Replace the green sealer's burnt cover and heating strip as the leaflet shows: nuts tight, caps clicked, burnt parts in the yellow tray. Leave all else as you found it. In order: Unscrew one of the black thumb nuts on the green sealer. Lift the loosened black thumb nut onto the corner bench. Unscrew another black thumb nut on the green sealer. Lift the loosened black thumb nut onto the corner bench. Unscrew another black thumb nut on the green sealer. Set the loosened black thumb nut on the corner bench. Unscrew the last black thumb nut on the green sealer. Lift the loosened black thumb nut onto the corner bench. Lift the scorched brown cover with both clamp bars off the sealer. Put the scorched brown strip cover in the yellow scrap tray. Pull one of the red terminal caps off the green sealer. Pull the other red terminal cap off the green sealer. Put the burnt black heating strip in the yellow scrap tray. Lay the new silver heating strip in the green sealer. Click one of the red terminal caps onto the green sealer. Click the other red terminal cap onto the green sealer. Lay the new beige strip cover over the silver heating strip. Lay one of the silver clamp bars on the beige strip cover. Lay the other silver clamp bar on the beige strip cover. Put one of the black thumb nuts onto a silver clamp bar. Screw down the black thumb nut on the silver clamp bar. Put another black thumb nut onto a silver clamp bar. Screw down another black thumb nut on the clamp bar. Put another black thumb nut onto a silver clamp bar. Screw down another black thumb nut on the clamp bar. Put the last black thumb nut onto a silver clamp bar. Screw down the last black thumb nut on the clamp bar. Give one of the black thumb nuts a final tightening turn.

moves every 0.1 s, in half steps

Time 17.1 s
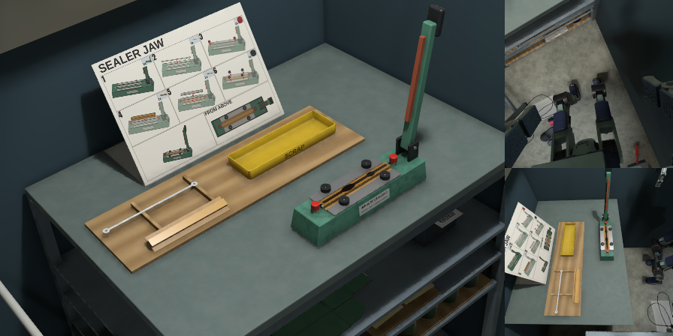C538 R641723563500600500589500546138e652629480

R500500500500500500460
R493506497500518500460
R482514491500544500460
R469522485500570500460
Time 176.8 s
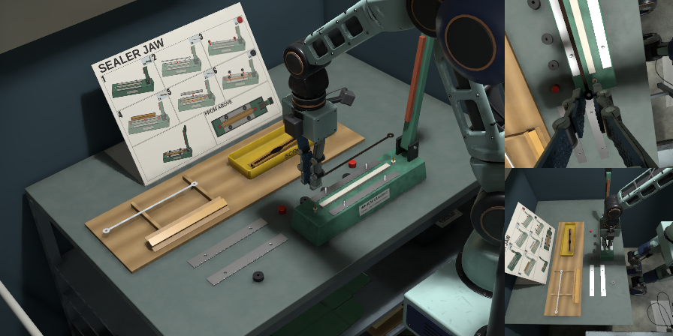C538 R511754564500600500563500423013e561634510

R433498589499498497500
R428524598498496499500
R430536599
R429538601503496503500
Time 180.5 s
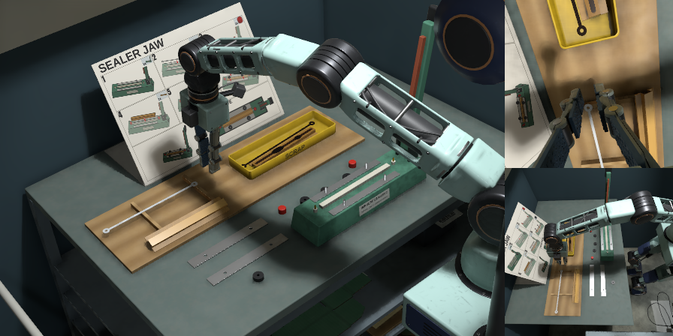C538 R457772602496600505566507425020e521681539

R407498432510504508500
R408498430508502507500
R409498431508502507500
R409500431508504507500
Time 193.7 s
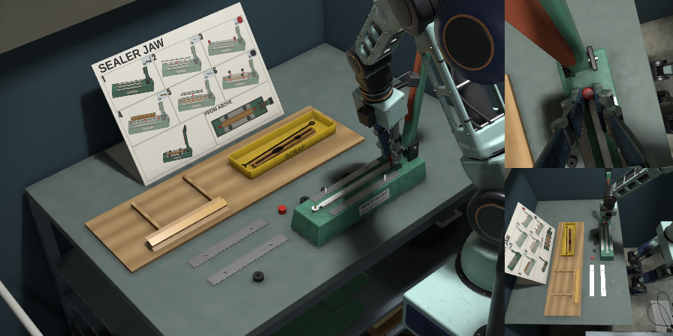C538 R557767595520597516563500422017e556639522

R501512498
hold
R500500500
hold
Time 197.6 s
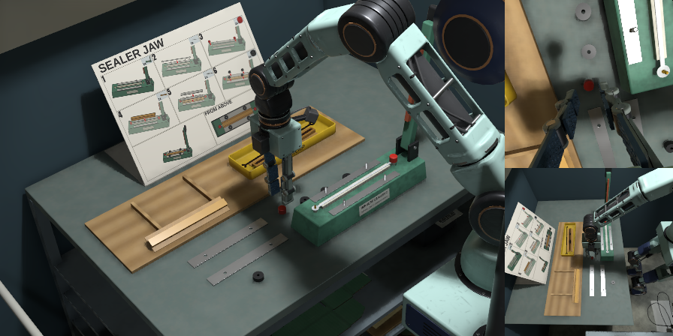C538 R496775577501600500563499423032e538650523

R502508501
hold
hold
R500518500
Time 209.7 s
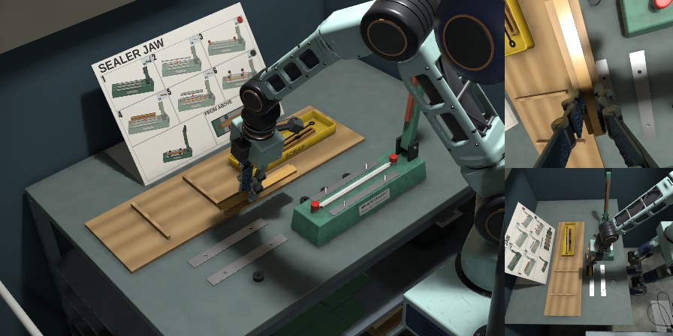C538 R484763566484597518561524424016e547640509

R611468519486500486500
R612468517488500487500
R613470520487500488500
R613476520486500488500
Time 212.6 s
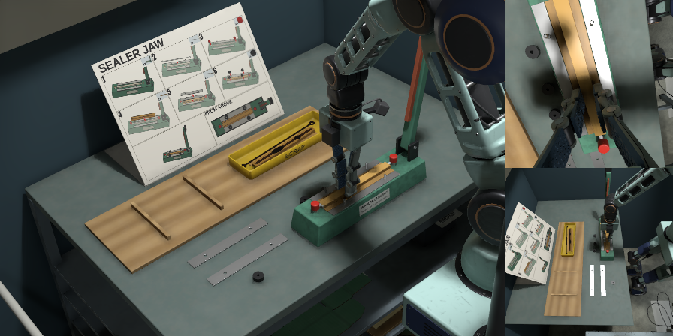C538 R531770574500600500563500422016e558637519

hold
hold
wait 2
R500500500500500500510
hold
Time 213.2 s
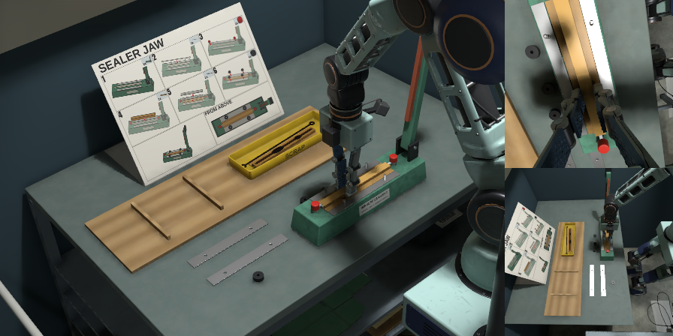C538 R531770574500600500563500422020e558637519

hold
hold
hold
hold
R500488500
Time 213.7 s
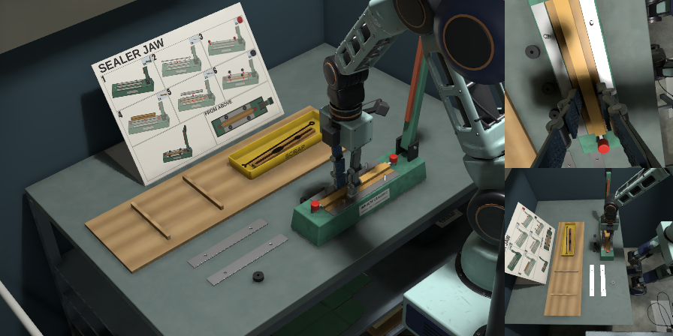C538 R531770574500600500563500422026e558637519

R496476498500500500508
R479462487499500502500
R459458473497500503500
R431468457496500505500
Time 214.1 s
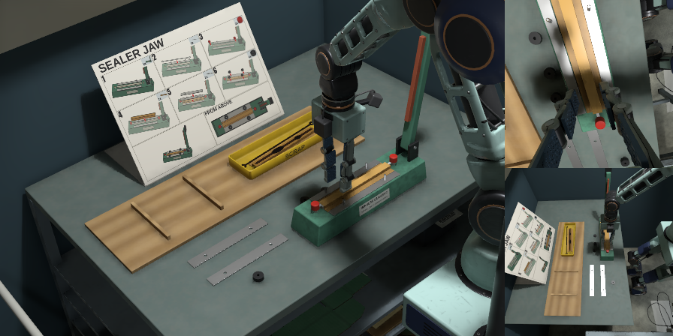C538 R525762570498600499563500422034e561635515

R409482443493500506500
R400496438493500506500
R402502438494500509500
R402506438494500509500
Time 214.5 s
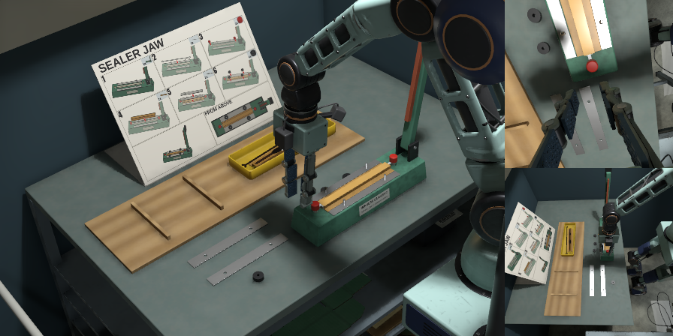C538 R503761557493600495563500422034e557636512

R402508438494500509500
R402520438493498508500
R408532441494500509500
R425550452495500507500
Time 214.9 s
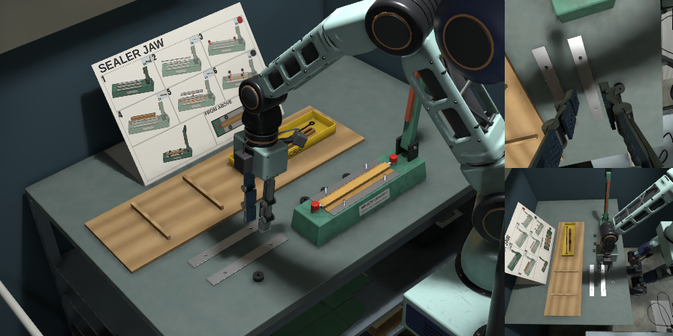C538 R483767544489599491563500422034e547640511

R445560465495500507500
R470556483
R490542494
R500522500
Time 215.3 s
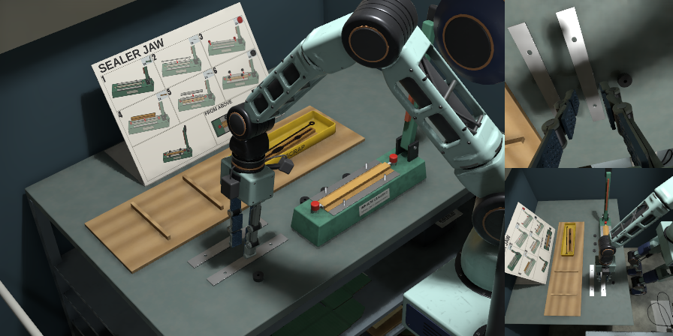C538 R477777540487599489563499422034e538646513

R502508501
hold
hold
R499518502
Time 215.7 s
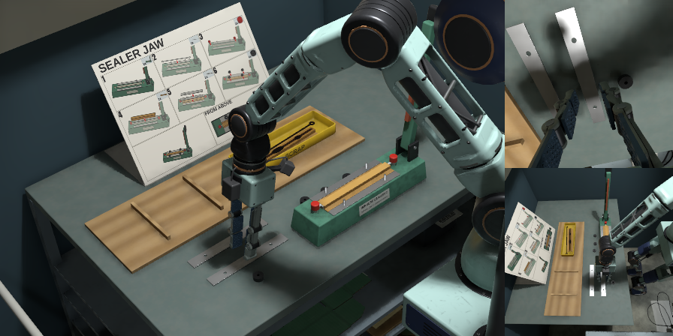C538 R477778540487598489563500422034e538647514

R499536502
R500538500
R502526501
R502514501
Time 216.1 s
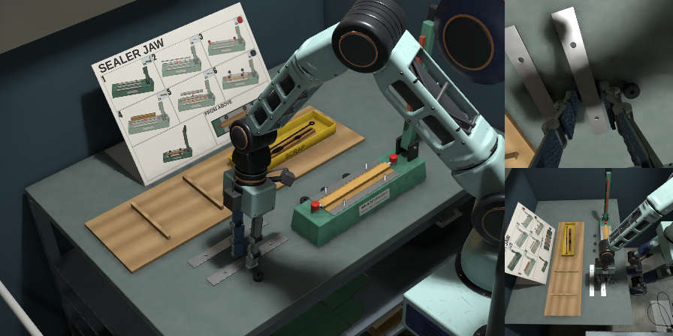C538 R477784540486598489563500422034e535650516

hold
R500506500500500500490
R500506500500500500490
R500506500502500501490
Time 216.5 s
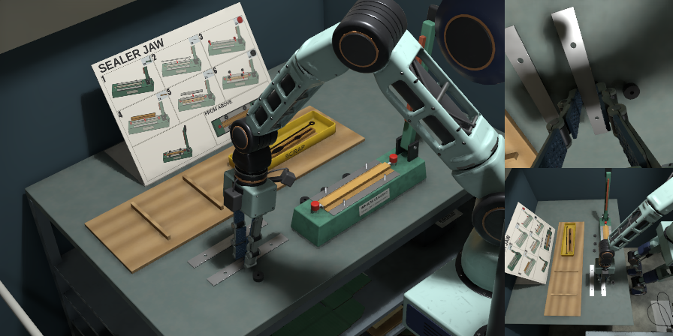C538 R477784540486598489563500422025e535650516

R500504500502498501489
hold
R499504502500500500500
hold
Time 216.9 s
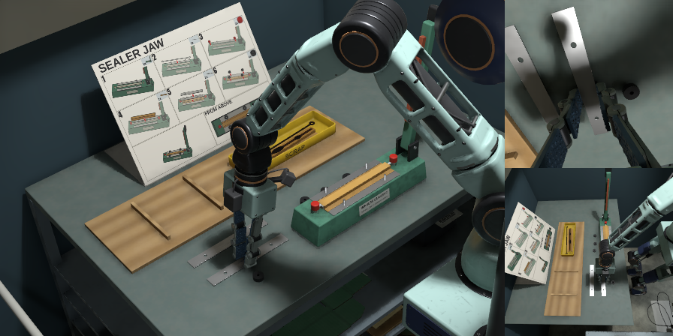C538 R477784540487598489563500422024e535650516

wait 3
R497496501
R497484501
R500454500
R504424502
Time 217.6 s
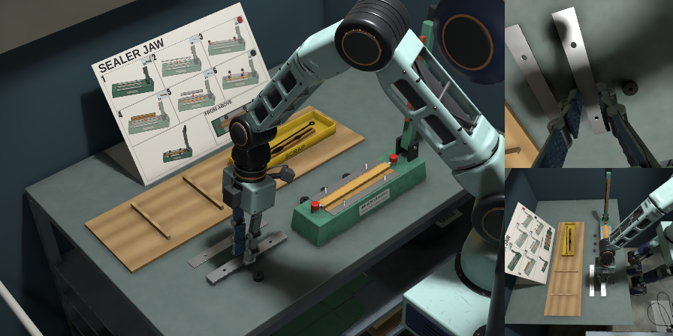C538 R477780540486598489563500422024e537648514

R514402508
R531400515
R561432531
R590468545
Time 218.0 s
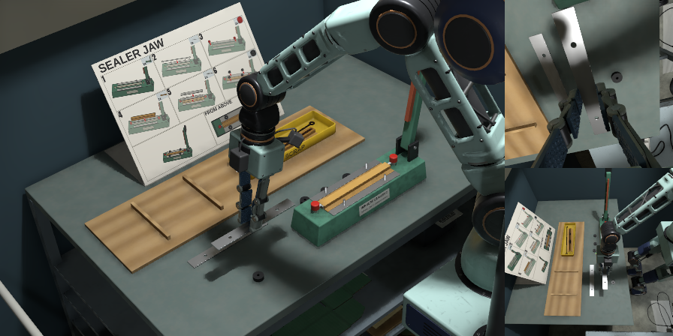C538 R484761544486598490563501422024e550639510

R607492556
R607498555
R607502555
R607502555
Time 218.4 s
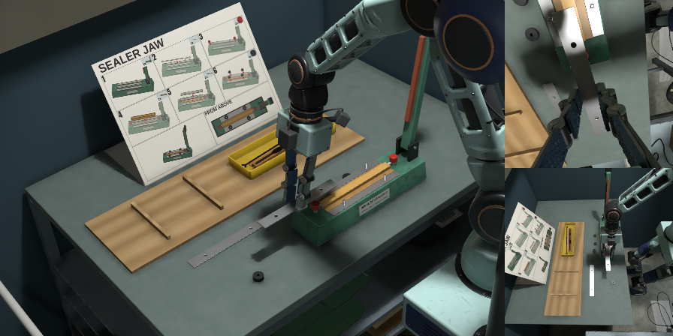C538 R504760554485598489563501422023e561635513

R607500555
R607500555
R598502551
R588506544
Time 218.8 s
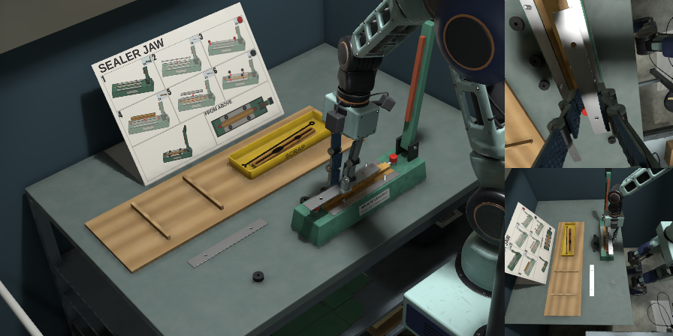C538 R530761567485598489563501422023e568633516

R563512532
R537518520
R516512509
hold
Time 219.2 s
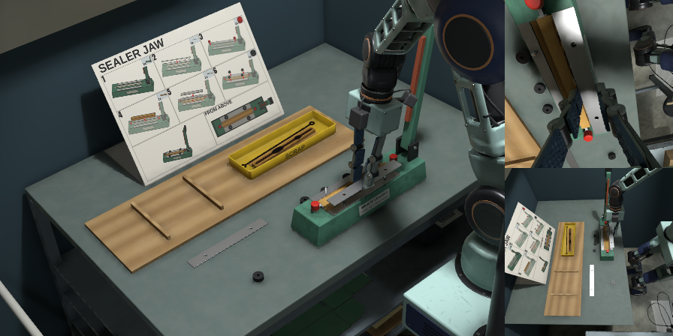C538 R539764572486598489563500422023e569634519

hold
R498500499
hold
hold
R500502500
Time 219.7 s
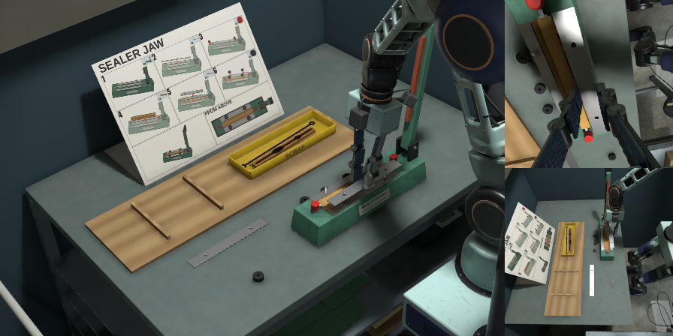C538 R539764572486598489563500422023e569634519

R500506500
R500508500
R500510500
R500510500
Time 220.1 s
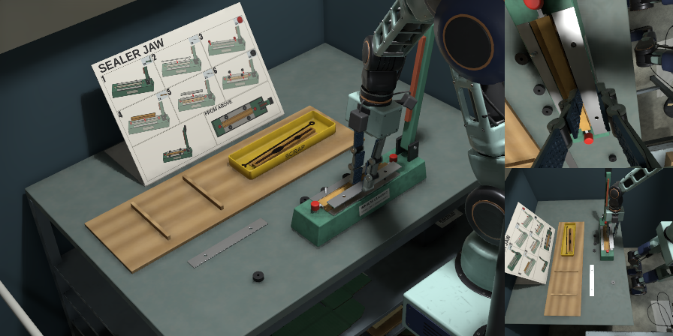C538 R539765572486598489563500422024e568634520

R500510500
R500510500
R500510500
R500506500
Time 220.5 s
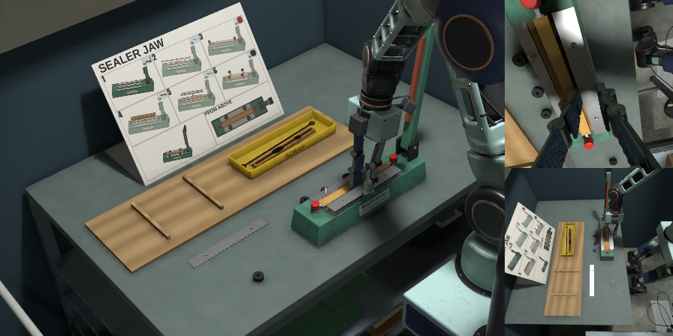C538 R539768572486598489563500422024e567635521

R500502500
hold
hold
R500500500498500499510
R500500500498500499507
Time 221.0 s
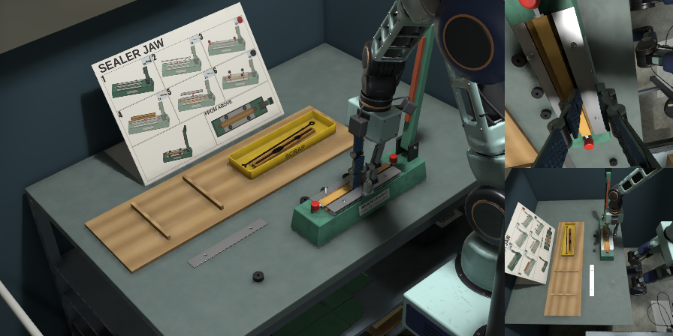C538 R539768572486598489563500422025e567635522

hold
hold
hold
hold
R500488500
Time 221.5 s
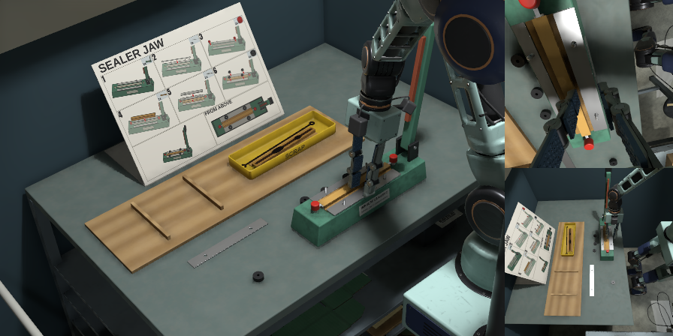C538 R539768572486598488563499422031e567636522

R496476498500500500503
R477464493
R451458487
R420468480
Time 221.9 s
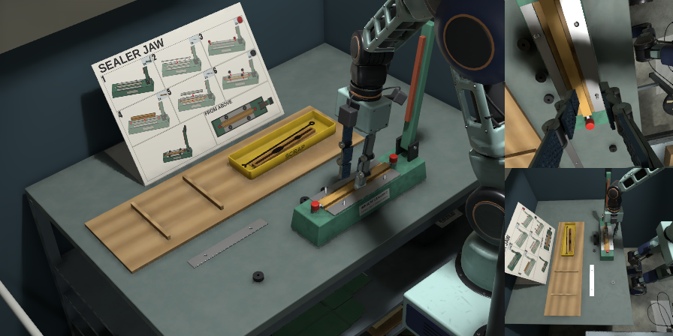C538 R532760570486598489563500422034e568634517

R398486474
R388500472500500500500
R385504470
R388506472
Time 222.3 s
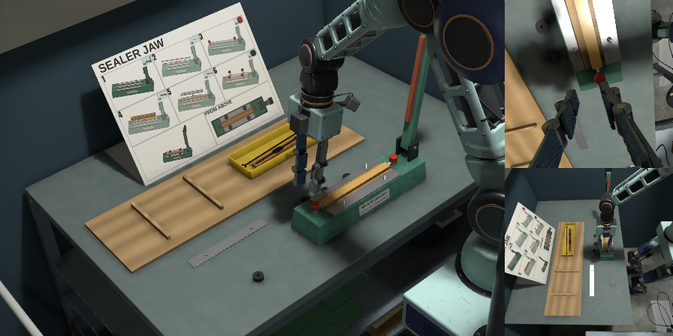C538 R508760564487599488563499422034e560636517

R388508472
R387510471
R391512471
R391522471
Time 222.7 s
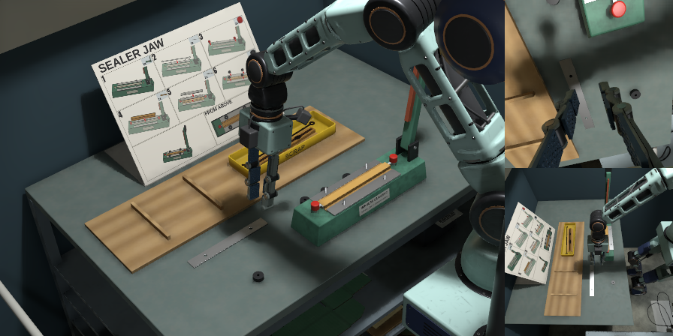C538 R484762558487599488563499422034e547642517

R397534473
R414552478
R441562487
R466556493
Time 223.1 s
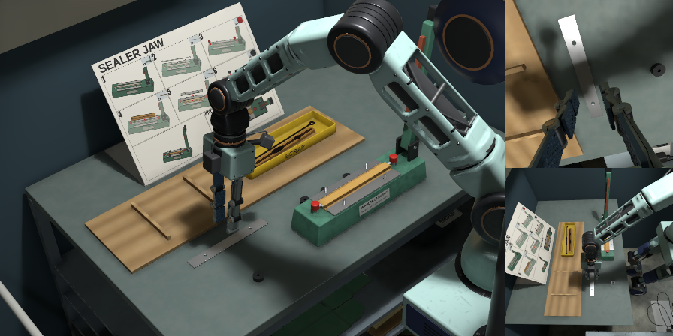C538 R467773554488599488563499422034e534652519

R486542497
R498522499
hold
hold
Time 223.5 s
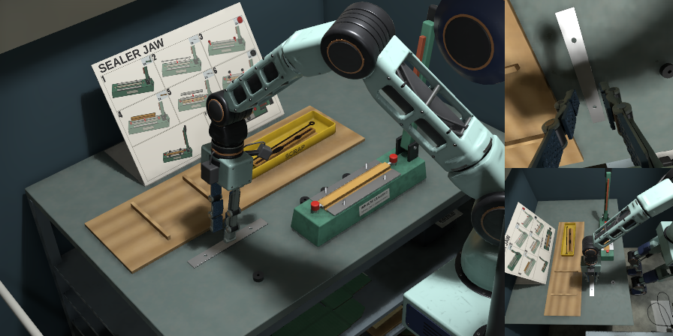C538 R466777553487598489563499422034e531654520

hold
R501518503
R501536503
R500540500
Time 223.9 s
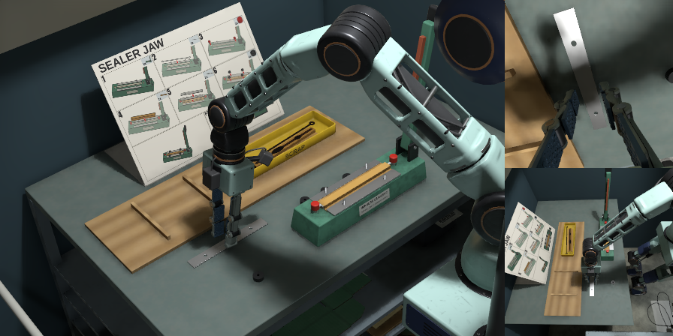C538 R467782553487598488563499422034e530656521

R500526500
R500514500
hold
R500504500500500500490
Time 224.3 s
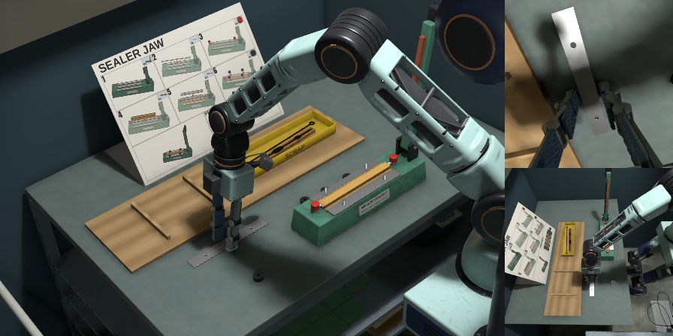C538 R466784553486598489563500422034e529658522

R500504500502500501490
R500504500502500501490
R499504502500500500488
hold
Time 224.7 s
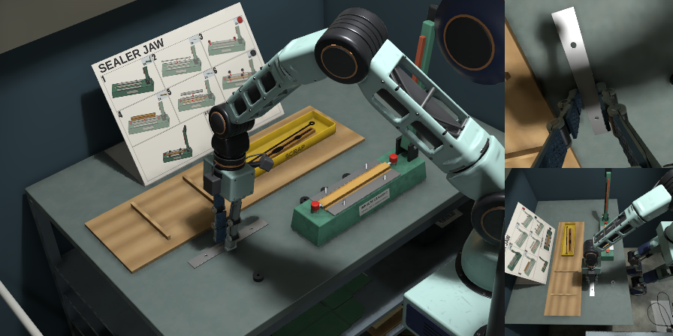C538 R467785553487598489563500422025e529658521

R499504502
hold
hold
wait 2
R499496502
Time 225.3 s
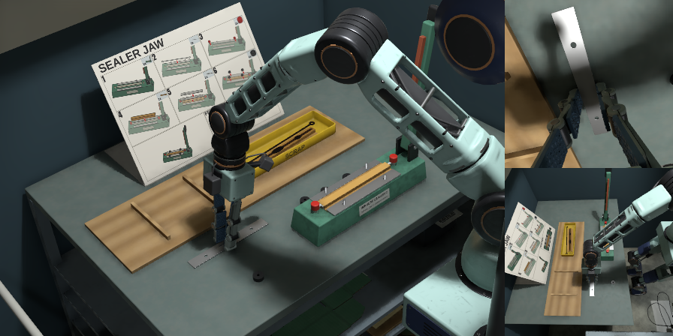C538 R467785553487598489563500422024e529658522

R499484502
R503456503
R511430505
R531414515
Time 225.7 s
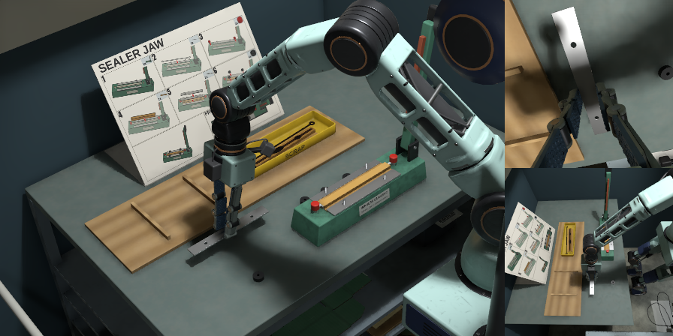C538 R468774554486598489563500422024e532653520

R553414524
R574434535
R589458541
R598478546
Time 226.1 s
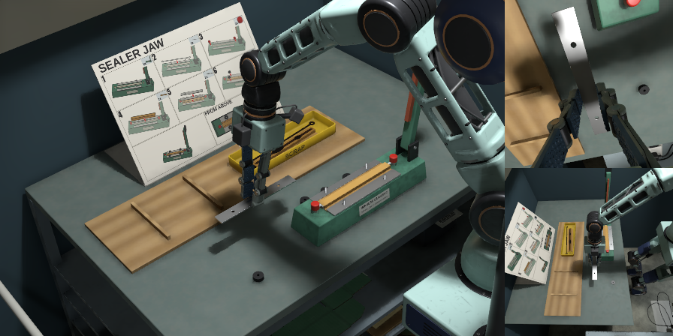C538 R485761562486598489563501422024e545643518

R603492549
R605498549
R604500547
R602500546
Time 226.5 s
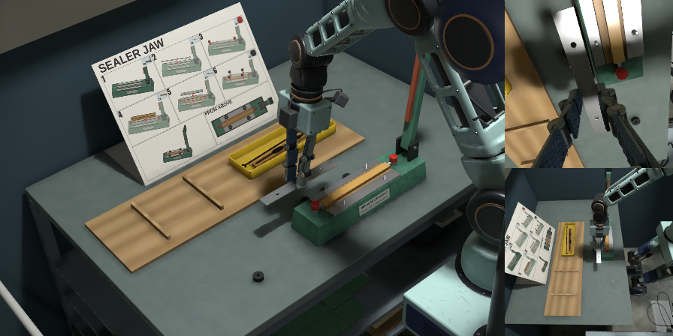C538 R508761572486598489563500422024e556639521

R600502547
R592504544
R584508538
R559512526
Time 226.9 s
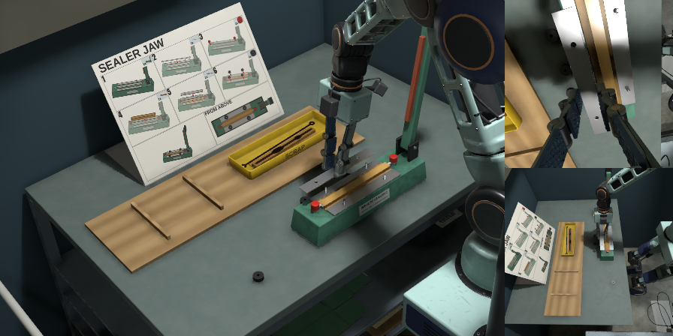C538 R527762581486598489563500422024e562638525

R534514516
R516510509
R506504502
hold
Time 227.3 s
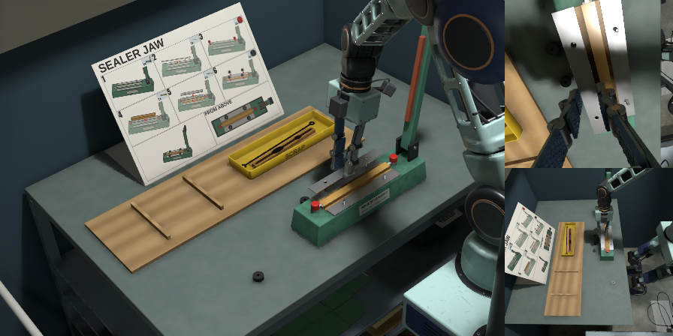C538 R530764582486598489563500422024e563639527

hold
hold
R500502500
R500508500
R500510500
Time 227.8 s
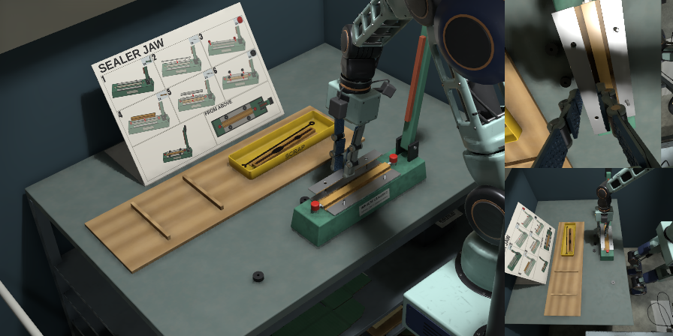C538 R530764583486598489563500422024e562639527

R500510500
R500510500
R500510500
R500510500
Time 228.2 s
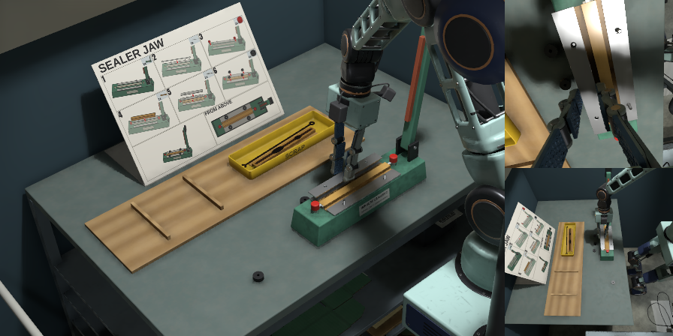C538 R530767583486598489563500422024e562640528

R500508500
R500504500
hold
hold
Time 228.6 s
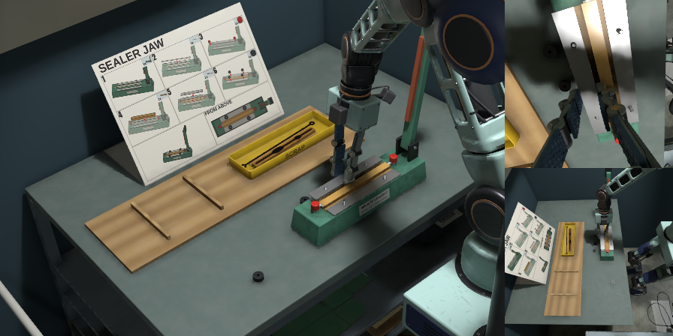C538 R530768583486598489563500422024e561640529

R500500500500500500510
R500500500500500500507
hold
hold
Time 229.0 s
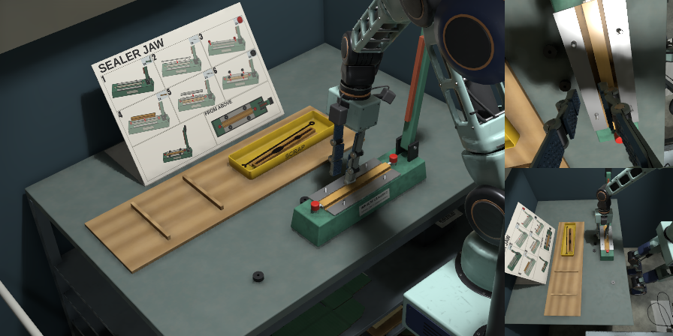C538 R530768583486598489563500422031e561640529

hold
hold
R500488500
R500478500501494498505
R494474504502470496500
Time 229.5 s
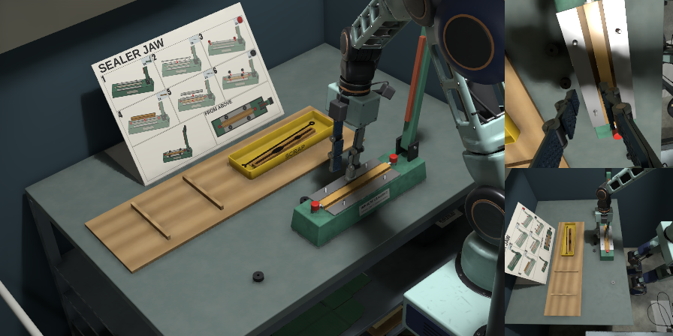C538 R530765583487599489566500425036e562639528

R488476508504440495500
R484484513506414496500
R484492513509400495500
R481496514510396497500
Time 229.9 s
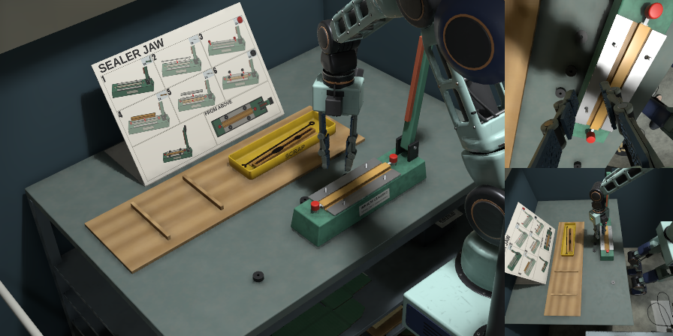C538 R526762585498599489598500482036e560640529

R481498514511394500500
R481506516512392503500
R481516516509396504500
R482540512507408503500
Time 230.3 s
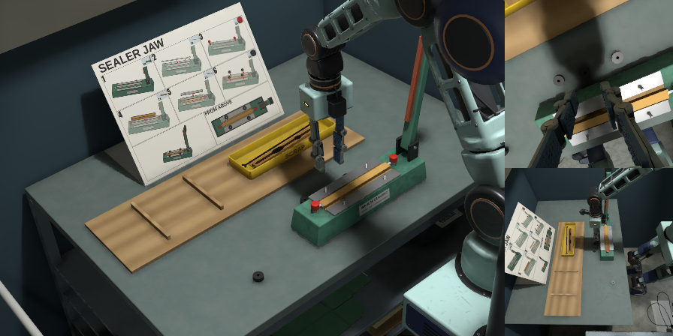C538 R522764589502600497582500557036e560642531

R485562511507424505500
R491562507505454504500
R497544503503482503500
R500524500
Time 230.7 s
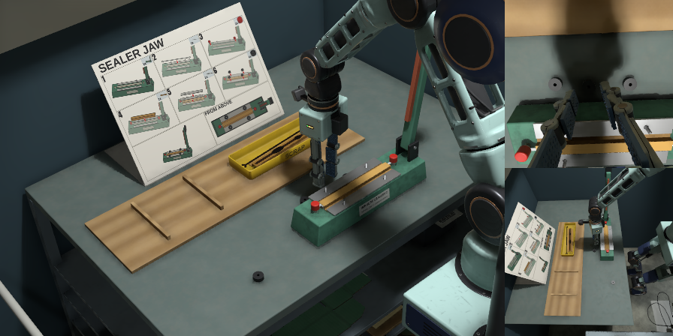C538 R521776590500600500562500579036e559646537

R501508498500500500500
hold
hold
R499518502
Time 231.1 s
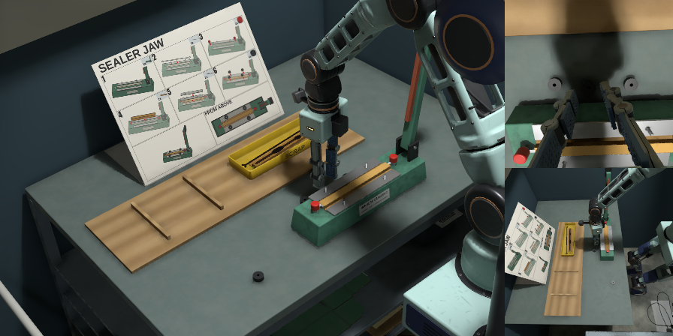C538 R521776590500600500562500579036e558646538

R497536501
R497536501
R500526500
R500514500
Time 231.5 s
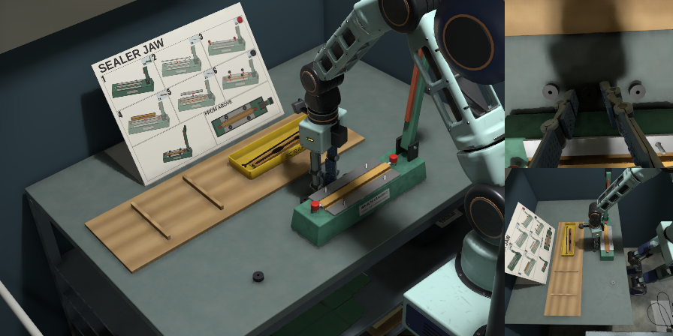C538 R521783590500600500562500578036e556649541

hold
hold
R500498500500500500475
hold
hold
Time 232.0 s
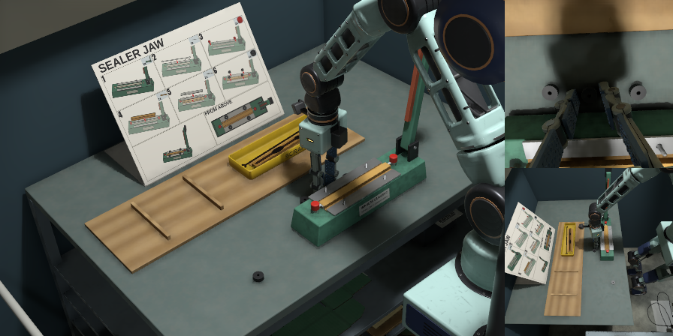C538 R520783590500600500562500578033e556649541

hold
hold
hold
hold
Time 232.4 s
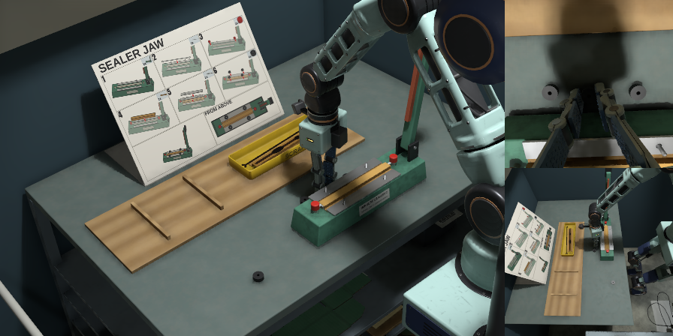C538 R520783590500600500562500578021e556649541

hold
R500494500
R500480500
R500454500
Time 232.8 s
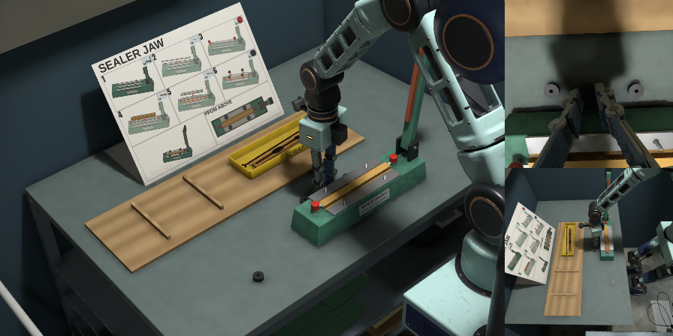C538 R520780590500600500562500578020e556649540

R500428500500498500500
R502406494500488500500
R505398489500472500500
R508424475498440499500
